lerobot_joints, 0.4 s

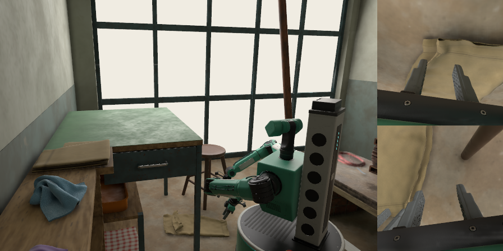R joints 84 48 -117 93 91 -30 4, 631 -229 164, 27 40 -87, 64 -75 -15, 50. L joints 70 -12 -119 74 -126 77 -42, 509 -137 73, 39 19 -90, -56 83 -7, 40. Torso joints 23. Base. Camera -441 1444 1225, 62 -75 -25, -77 -64 1
{"right_j1.pos": 83.9, "right_j2.pos": 47.8, "right_j3.pos": -117.3, "right_j4.pos": 93.2, "right_j5.pos": 90.7, "right_j6.pos": -29.9, "right_j7.pos": 4.1, "right_grip.pos": 45, "left_j1.pos": 70.2, "left_j2.pos": -12.2, "left_j3.pos": -119.2, "left_j4.pos": 73.5, "left_j5.pos": -126.4, "left_j6.pos": 76.5, "left_j7.pos": -42.5, "left_grip.pos": 36, "t1.pos": 23.0, "forward.pos": 0.0, "left.pos": 0.0, "turn_left.pos": 0.0}

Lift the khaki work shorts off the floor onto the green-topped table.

{"right_j1.pos": 83.9, "right_j2.pos": 47.8, "right_j3.pos": -117.3, "right_j4.pos": 93.1, "right_j5.pos": 90.7, "right_j6.pos": -29.9, "right_j7.pos": 4.1, "right_grip.pos": 45, "left_j1.pos": 68.9, "left_j2.pos": -13.4, "left_j3.pos": -118.3, "left_j4.pos": 72.0, "left_j5.pos": -127.1, "left_j6.pos": 77.4, "left_j7.pos": -43.1, "left_grip.pos": 36, "t1.pos": 23.7, "forward.pos": -0.1, "left.pos": 0.1, "turn_left.pos": 0.0}
